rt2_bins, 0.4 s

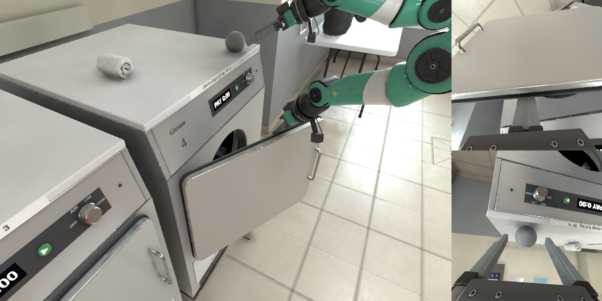R 330 -295 1217, 81 -24 -54, 28 96 0, 80. L 244 -117 983, 35 -45 -82, 79 61 0, 0. Base. Camera 326 564 1465, 9 -77 -64, -99 -11 -2

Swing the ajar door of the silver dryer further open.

0 128 128 128 128 128 128 0 99 169 128 132 131 128 255 128 128 128
